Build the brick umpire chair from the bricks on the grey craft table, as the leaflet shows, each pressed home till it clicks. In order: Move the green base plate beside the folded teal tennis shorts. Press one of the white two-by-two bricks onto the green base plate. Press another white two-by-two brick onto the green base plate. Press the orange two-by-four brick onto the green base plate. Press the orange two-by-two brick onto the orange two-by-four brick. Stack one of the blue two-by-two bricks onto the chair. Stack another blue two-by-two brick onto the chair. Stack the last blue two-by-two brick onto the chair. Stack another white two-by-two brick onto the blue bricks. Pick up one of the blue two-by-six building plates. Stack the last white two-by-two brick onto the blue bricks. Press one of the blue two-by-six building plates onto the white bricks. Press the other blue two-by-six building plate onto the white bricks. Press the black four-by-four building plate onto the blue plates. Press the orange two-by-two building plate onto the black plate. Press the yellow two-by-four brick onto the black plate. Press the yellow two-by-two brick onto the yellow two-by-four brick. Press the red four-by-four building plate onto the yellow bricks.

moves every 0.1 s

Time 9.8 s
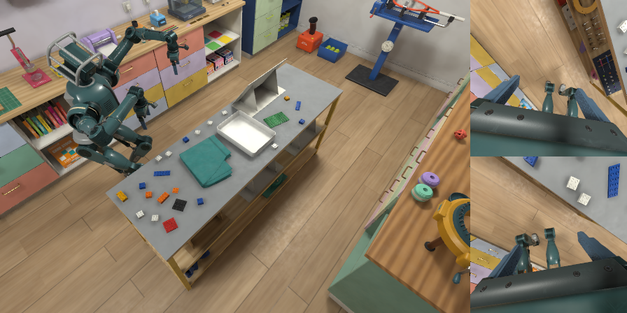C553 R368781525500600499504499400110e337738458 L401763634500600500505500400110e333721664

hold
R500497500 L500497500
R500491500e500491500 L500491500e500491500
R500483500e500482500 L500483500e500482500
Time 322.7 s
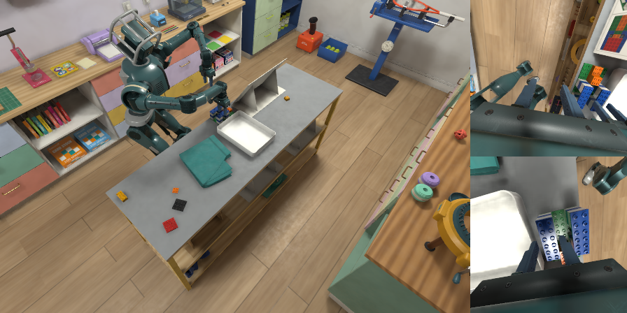C553 R478809576500600500426500567042e436737516 L453788626500600499574500432048e427728697

R488477467500497500500
R483484453500496500500
R481494446500495501500e475492452
R480501443500495501500e471495453
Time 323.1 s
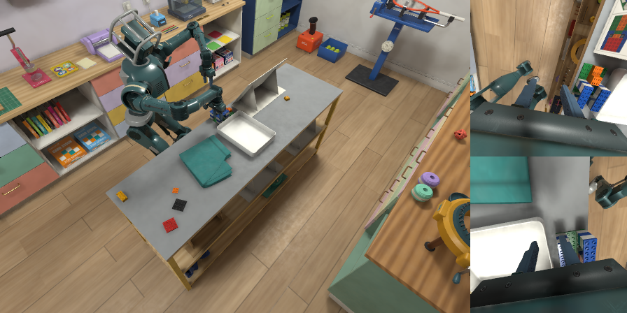C553 R471803557500600500422500563042e428732497 L453789626500600499574500432048e427728697

R479504443500495500540
R479505443500495500540
R480505443499496500540
R480505442499495500532
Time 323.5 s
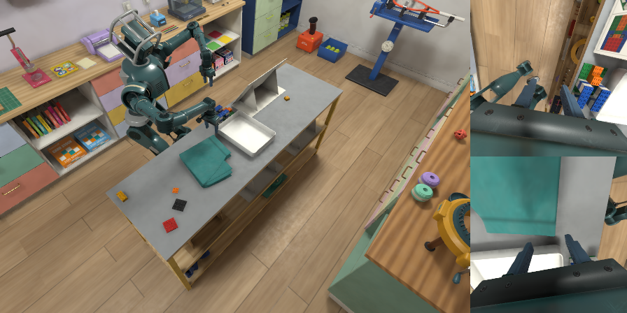C553 R462804531501600500418500557063e412733477 L453789626500600499574500432048e427728697

R480504443500495501500
R481504444500495501500
R481505444499495500500e457507477
R480505443499496500500e457508481
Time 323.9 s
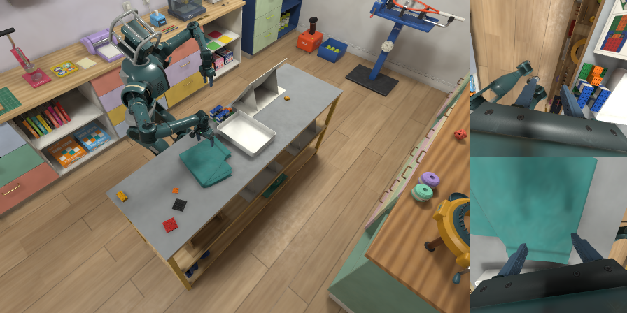C553 R454806506500600500414500550086e393737464 L453788626500600499574500432048e427728697

R480504443499496500500e456508484
R480504443499495500500
R481504443499495500500
R481504443499495500500
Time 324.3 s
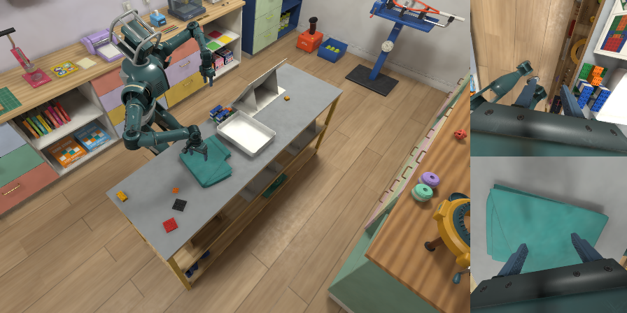C553 R444808477500600500410500543086e375742458 L453789626500600499574500432048e427728697

R480504443499495500500
R480505442499495500500
R480505442500495500500
R480504443500495501500
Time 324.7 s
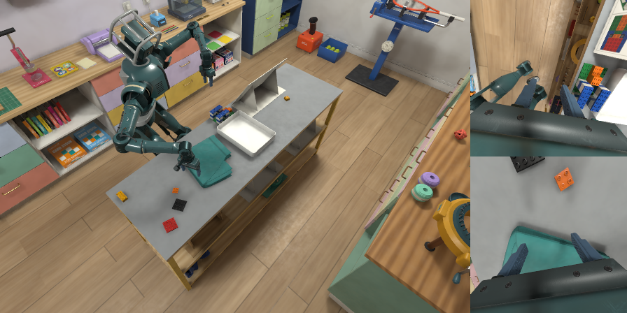C553 R436810451500600501407500536086e362746456 L453789626500600499574500432048e427728697

R480504444499496501500
R480505443499496500500
R480505443499495500500
R482507448499495500500
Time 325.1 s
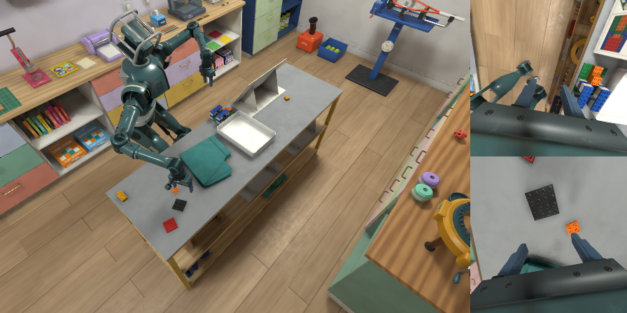C553 R427813426500600501405499530086e359747456 L453789626500600499574500432048e427728697

R485509455499496500500
R489512466499497500500
R493513477499497500500
R497509489
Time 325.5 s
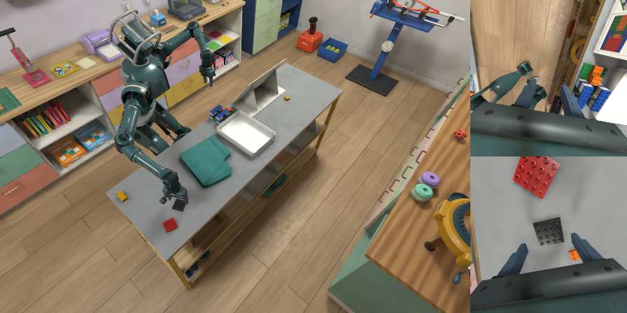C553 R423818413500600501403500525086e363747456 L453789626500600499574500432048e427728697

R500503497499500500500
hold
hold
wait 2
R500500501
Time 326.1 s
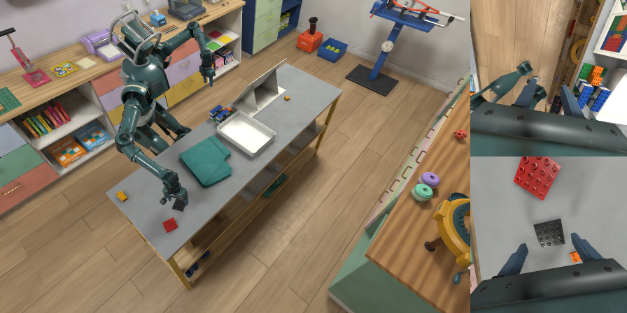C553 R423818413500600500403500525086e364747456 L453789626500600499574500432048e427728697

hold
hold
hold
R499513500
R498524500
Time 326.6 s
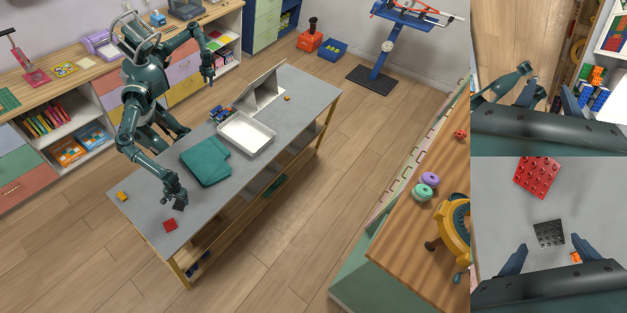C553 R423820413500600500403500525086e364747456 L452789626500600499574500432048e427728697

R498524500
R499518501
R500511501500499500500
R500505500
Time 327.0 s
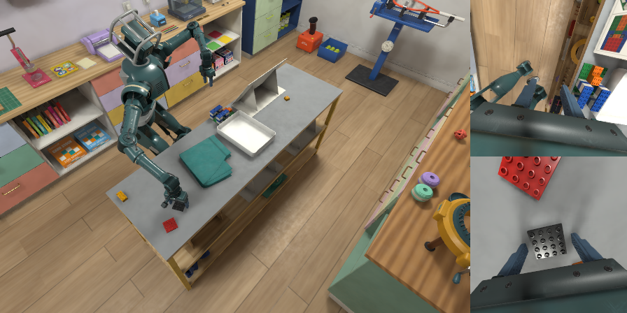C553 R422828413500600500403500525086e366748457 L453789626500600499574500432048e427728697

hold
hold
R500501500500500500468
hold
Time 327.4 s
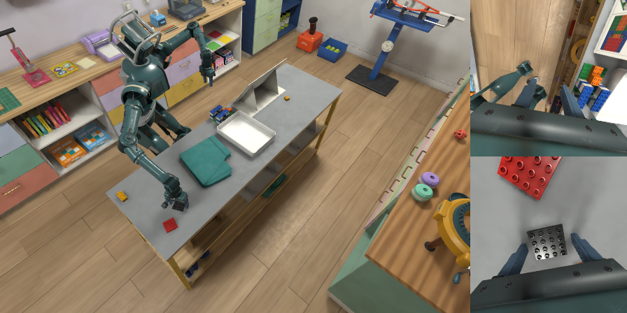C553 R422829413499600500403499525081e367748457 L452789626500600499574500432048e427728697

hold
hold
hold
hold
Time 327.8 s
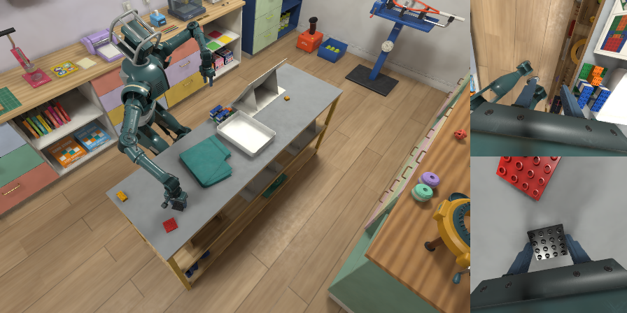C553 R422829413499600500403499525063e367748457 L452789626500600499574500432048e427728697

hold
hold
R501492500 L501500510
R502483503500499499500 L502501521
R505475519500496500500 L503511531
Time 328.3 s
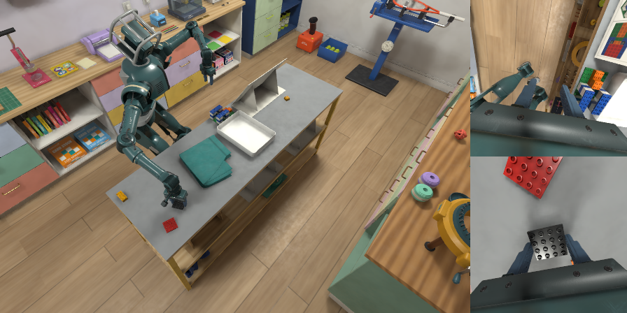C553 R423824415500600500403500523063e365748456 L453789632500600499574500432048e424729701

R511473536500492500500 L503522536
R515479548500490500500 L503527536
R517487555500490500500 L503527531
R518493558501490500500 L502524523
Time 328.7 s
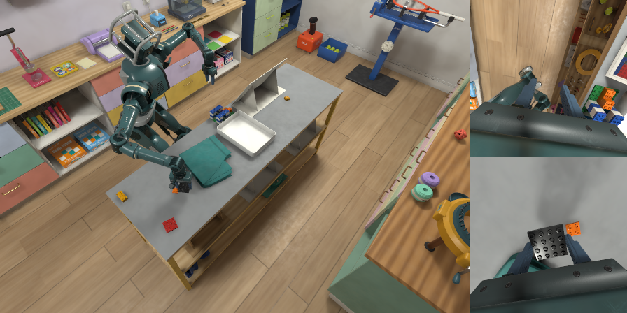C553 R428816433500600499401501511063e358747456 L454800646500600499574500432048e415736710

R518495559501489501500 L501519516
R518495560501489501500 L501510508
R518496560501489500500
R518496559501490500500
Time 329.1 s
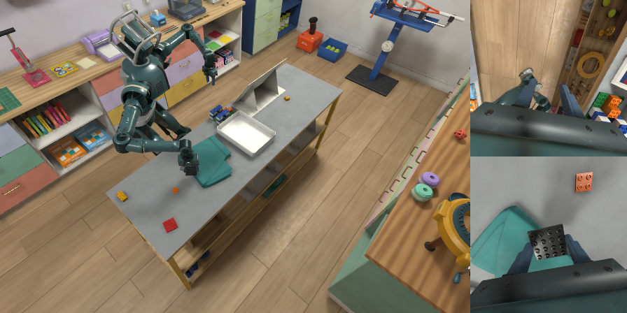C553 R437813463500600499400500492063e362747456 L454805650500600499573500432048e412739712

R518495560501490500500 L500500499
R518495560501489500500e531492502 Le500500500
R518496558501489500500e535490505
R518495558501490500500 Le501496498
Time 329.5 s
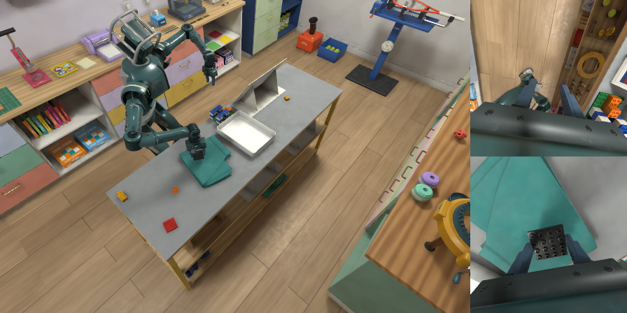C553 R444811486500600500403500478063e375744458 L454805650500600500573500432048e413739712

R517495559501490501500 L500500500
R518494559500489500500
R518495560500489500500
R518495558501490500500e547491523
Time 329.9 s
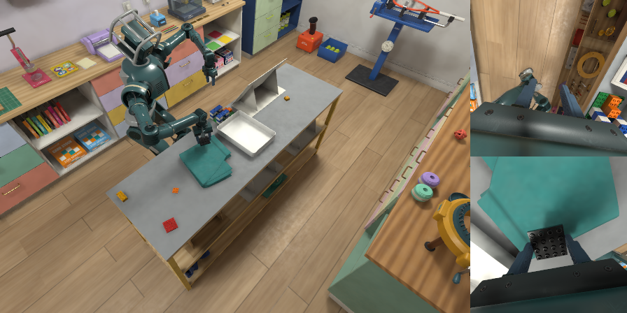C553 R452809516499600499408499461063e395741464 L454805650500600500573500432048e413738712

R518495558501489500500
R518495558500489500500
R518495558501490500500
R518495558501490499500
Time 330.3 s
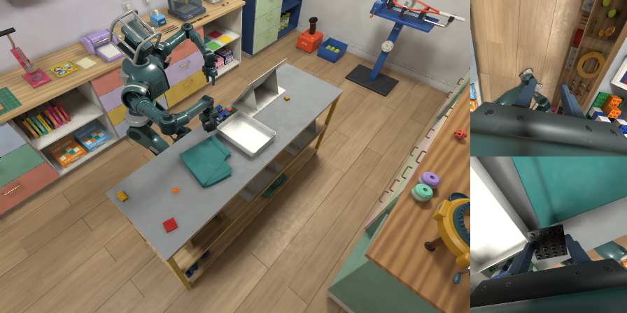C553 R460807542499600500416499446063e415739479 L454805650500600500573500432048e413738712

R518495558500489499500e538495544
R518495558500489500500e534494547
R519495557501490500500
R517497554501491499500
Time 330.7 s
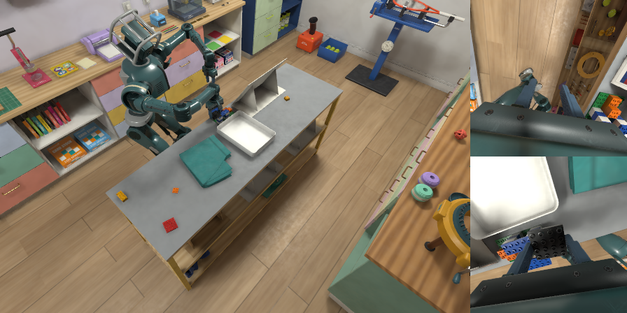C553 R467805568499600500425499433063e430737500 L454805650500600500574500432048e413738712

R515501547500491499500
R511506535500493499500
R508510524501495500500
R504507511
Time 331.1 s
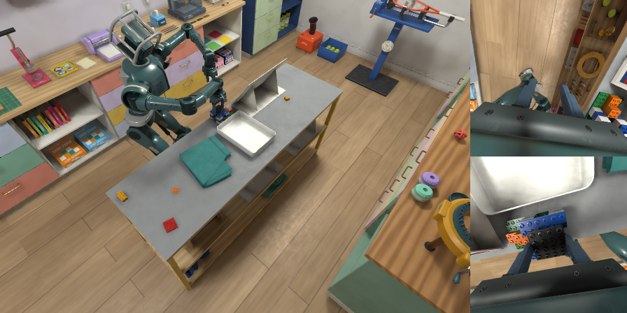C553 R471807582499600500432499427063e436740516 L454805650500600500573500432048e413738712

R501503503
R500500500500500499500
hold
hold
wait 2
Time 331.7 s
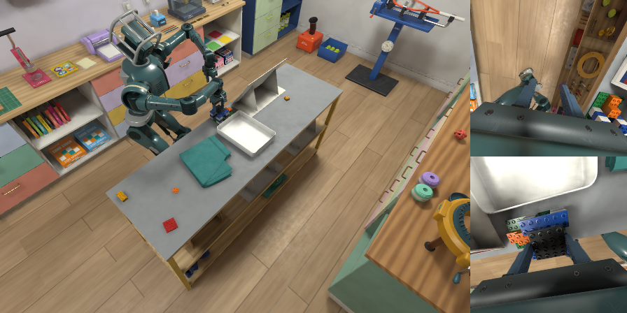C553 R471807582500600500432500427063e437740516 L454805650500600500573500432048e413738712

hold
R501500499
hold
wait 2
R501503500
